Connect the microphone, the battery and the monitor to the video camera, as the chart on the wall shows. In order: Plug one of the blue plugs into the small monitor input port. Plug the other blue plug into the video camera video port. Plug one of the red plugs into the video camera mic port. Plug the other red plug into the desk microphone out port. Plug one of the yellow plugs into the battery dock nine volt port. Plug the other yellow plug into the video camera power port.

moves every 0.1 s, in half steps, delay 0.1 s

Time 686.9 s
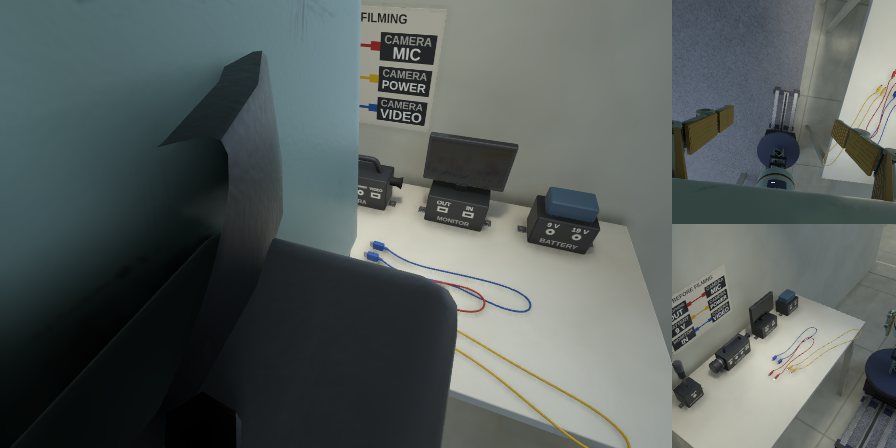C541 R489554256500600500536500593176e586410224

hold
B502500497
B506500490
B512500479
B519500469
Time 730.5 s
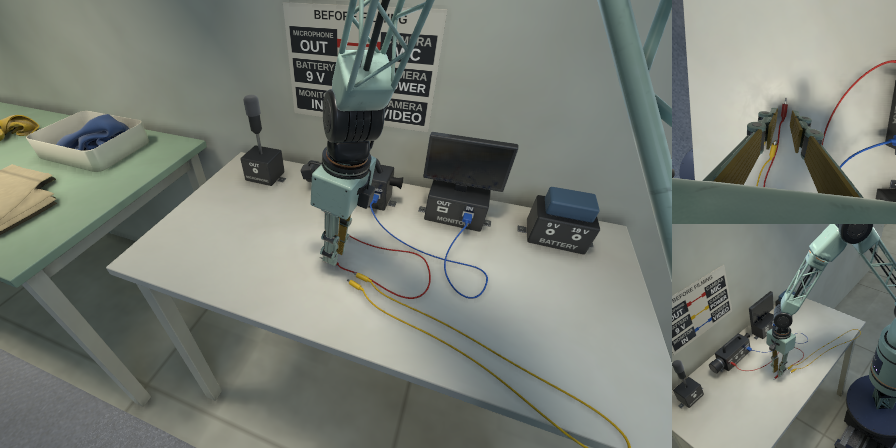C541 R498643394488599506545500589027e535461330

R500502500
R500514500
R498524501
R496526501
R498518500
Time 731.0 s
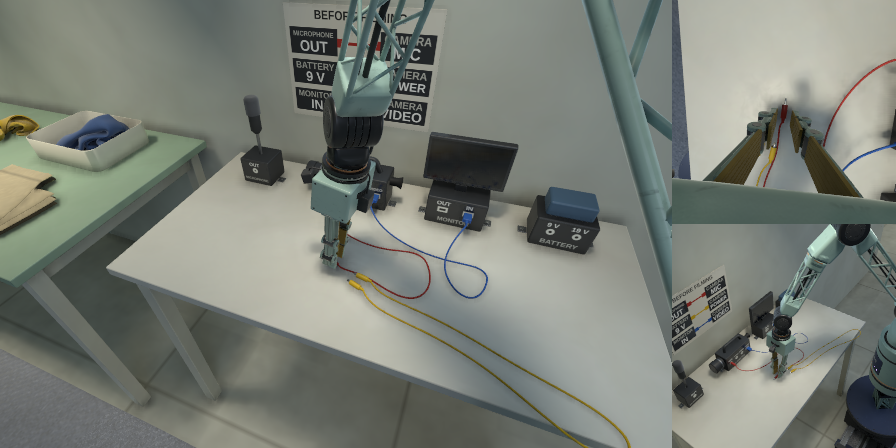C541 R497647394488599506545500589027e534462332

R500510500
R500506502
hold
R500502500
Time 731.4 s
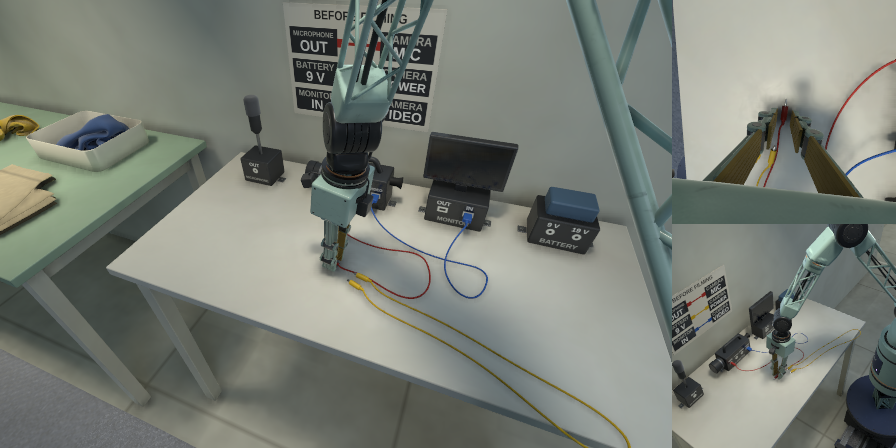C541 R497649394488599506545500589027e533464334

hold
hold
R500500500500500502473
R500502500
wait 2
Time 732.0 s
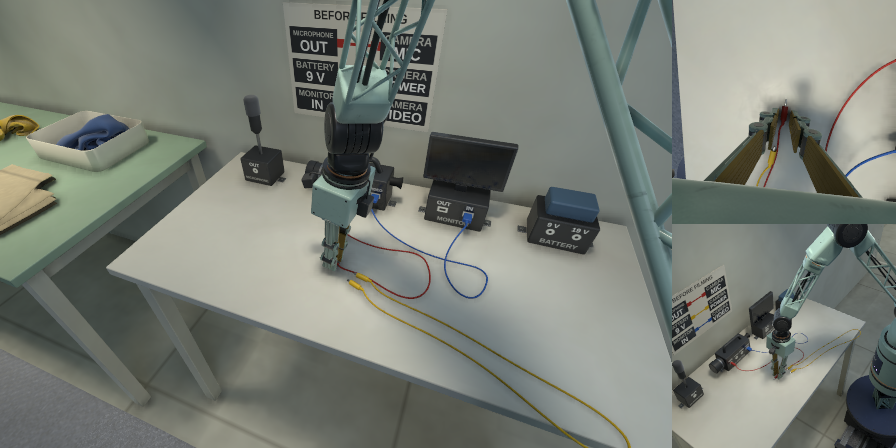C541 R497649394487599506545501589017e534464334

hold
hold
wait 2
R495468503
R489434510500504500500
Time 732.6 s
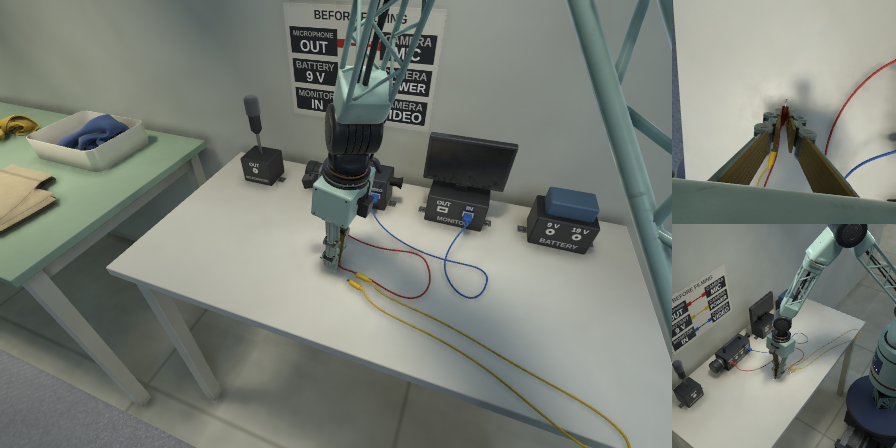C541 R497649394487599506545501589011e534464334

R471410526500518498500
R452418546500532498500
R433442564499544498500
R422466576500552500500
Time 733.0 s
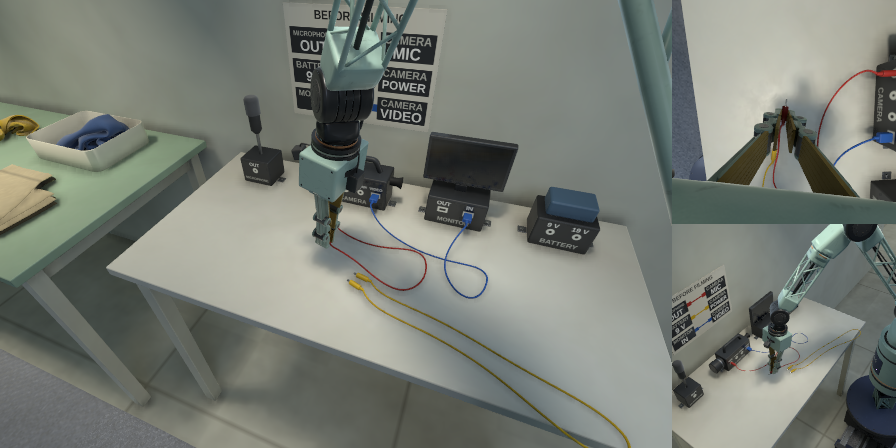C541 R491633400489599508556500583011e534458326

R412488583501556502500
R407494586503558503500
R404500590506558501500
R404500590506558501500
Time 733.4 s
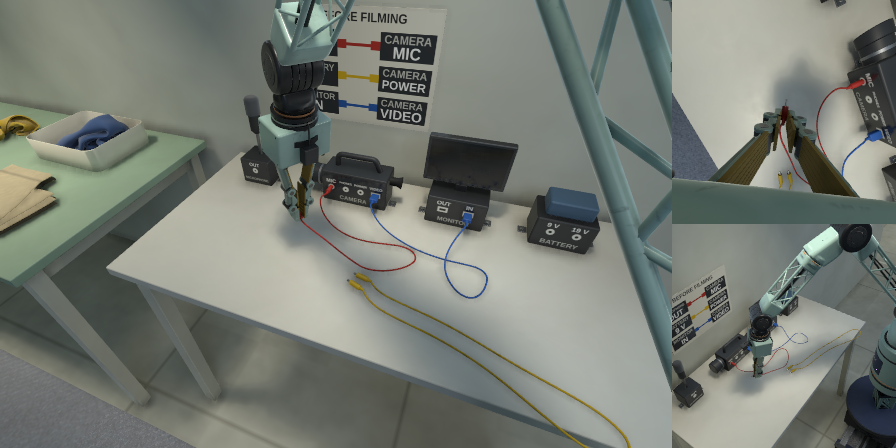C541 R474628417493599509584501554011e524466332

R404500588506560501500
R406500588505560503500
R406500588505558503500
R409500587508556502500
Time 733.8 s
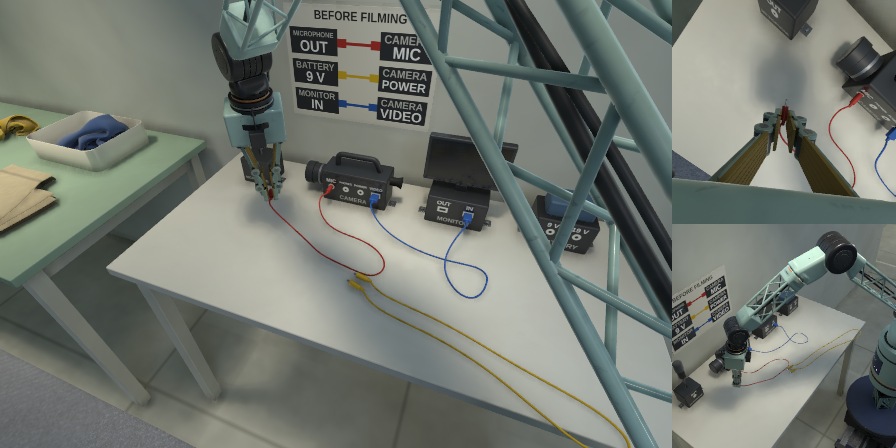C541 R454628435499599511599499513011e510482342

R416506582508552502500
R425510579506546501500
R438516578505538503500
R453530575505524503500
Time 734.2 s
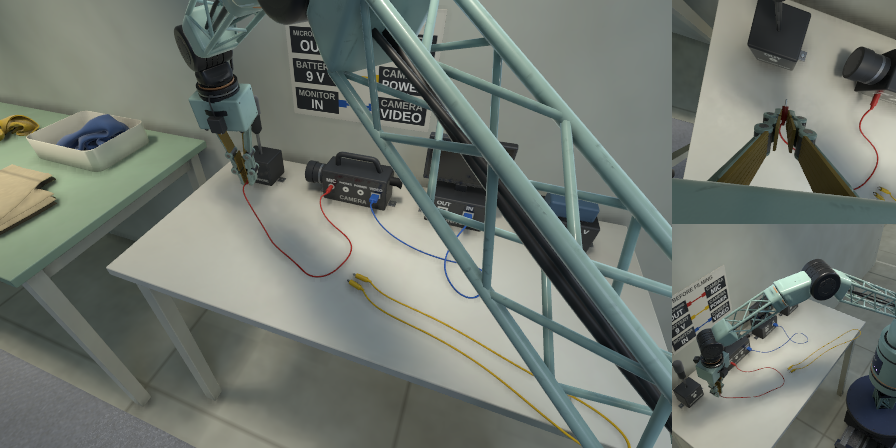C541 R437627453505599511597498475011e498505352

R469540569505512503500
R488544557
R505540540
R508528525
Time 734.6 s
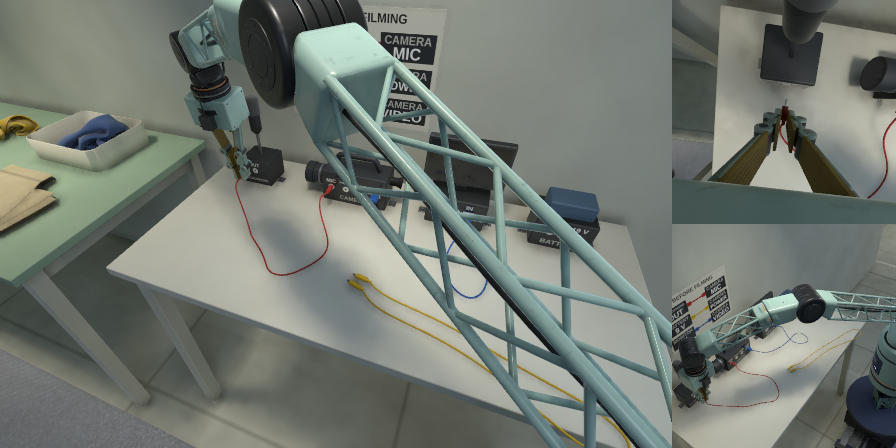C541 R430634467506599511593499463011e492528362

R505516514
R501508506
hold
hold
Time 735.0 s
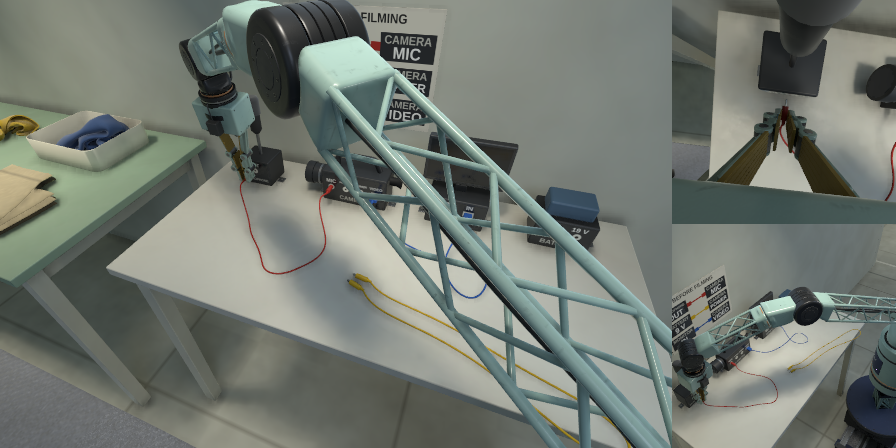C541 R432638470505599513593500463011e493530364

hold
hold
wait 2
R502500500
R503500505
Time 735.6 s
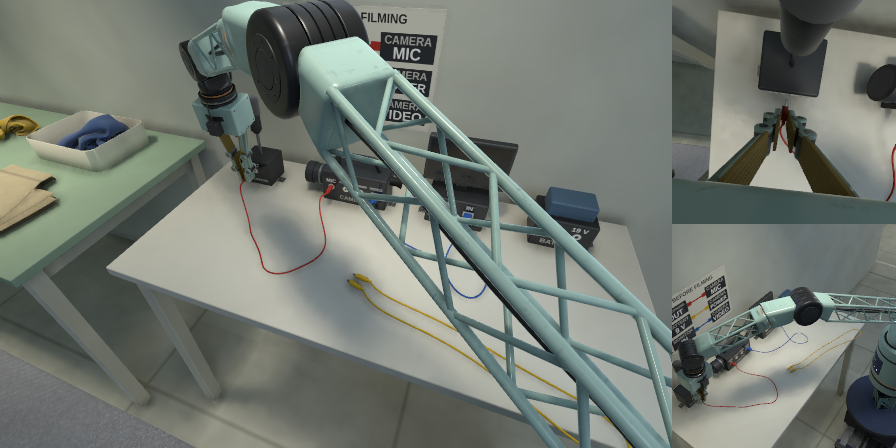C541 R432638470505599513593500463011e493530364

R504502509
R503502511498500500500
R503502511
R504500509
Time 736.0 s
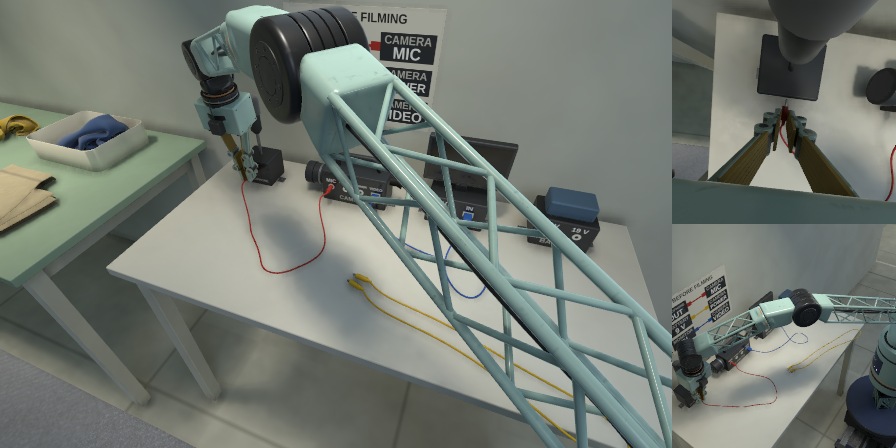C541 R432639472505599512593500463011e493533365

R504498509
R503500511
R505502514
R505502514
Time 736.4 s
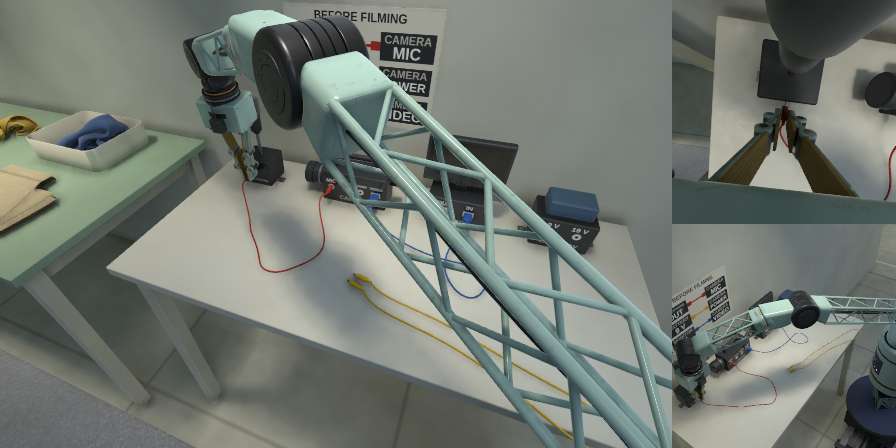C541 R433638473505599512593500463011e493535366

R505502514
R507502514
R506502516
R506502516
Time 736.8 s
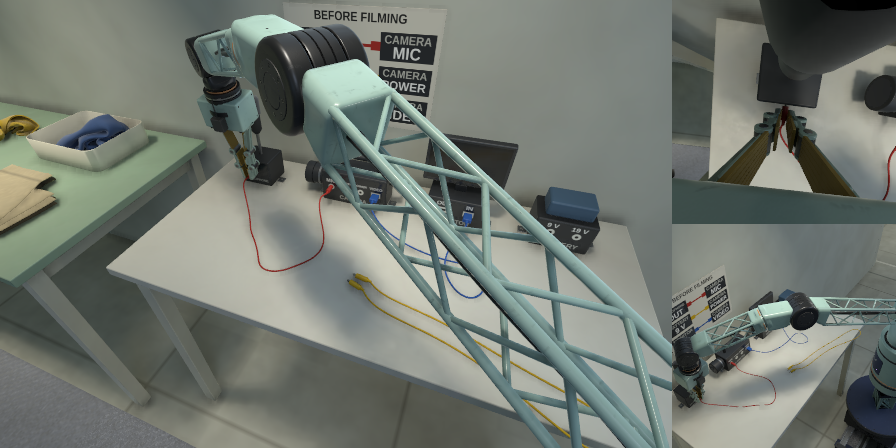C541 R433638475505599511593499463011e493538367

hold
hold
hold
R501502502
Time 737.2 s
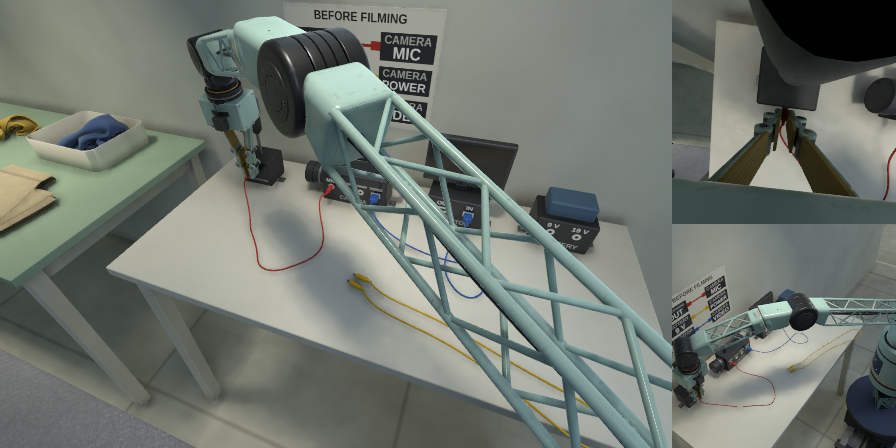C541 R434638476505599512593500463011e494539368

R500502500
R500500498
hold
hold
